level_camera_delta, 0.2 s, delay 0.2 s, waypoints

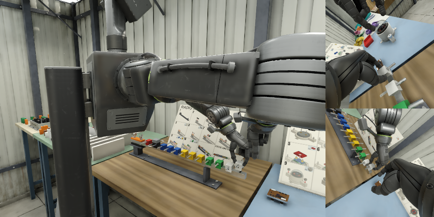R 284 241 567, 0 100 0, 25 0 97, 20, tips 12 17 105, 12 62 105, 6 36 62, -8 34 55, -18 33 49. L 290 322 669, 3 100 2, -78 1 63, 10, tips 13 -23 104, 14 -54 106, 6 -38 53, -9 -36 47, -19 -35 42. Base. Camera 454, 0 17 99, 100 1 0

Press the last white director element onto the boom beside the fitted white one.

R499500500500500500499t500501499i500499499m500500498r500500499l500500499 L502504500500500500490t502481494i502517494m500500500r501500501l500500500 B500500500
